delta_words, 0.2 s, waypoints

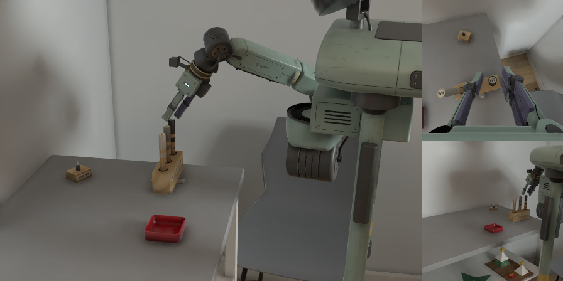R -107 595 1643, -51 83 23, 41 0 91, 38. Base. Camera 781, 0 38 92, 100 0 0

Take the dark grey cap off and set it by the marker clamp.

R down 18 tipaway 0 close 6 B500500500
